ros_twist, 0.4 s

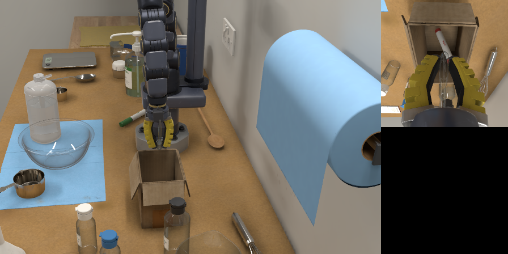R 290 -38 180, 6 4 -100, 7 100 4, 11. Camera 1265 -137 748, -87 15 -48, 16 99 3

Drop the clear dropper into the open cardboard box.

twist: {linear: {x: -0.001, y: 0.003, z: -0.078}, angular: {x: 0.00, y: 0.00, z: 0.00}}
gripper: {position: 0.010}
